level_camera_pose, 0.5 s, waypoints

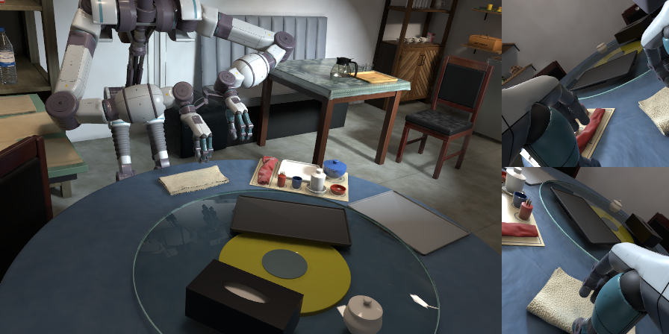R -129 712 1553, 4 100 -7, 54 -8 -84, 34, tips 21 31 153, 30 85 154, 6 85 154. L 12 669 1698, 18 94 -28, -51 33 79, 56, tips 21 -20 153, 30 -96 154, 6 -96 154. Base. Camera 794, 4 43 90, 100 -9 0
R468678638504600493554492416034t500500500i500500500m500500500 L503667674518594472449533579056t500500500i500500500m500500500 B500500500

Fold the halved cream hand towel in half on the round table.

R475683646503600495555495416034t500499500 L501667687522591465450541576056
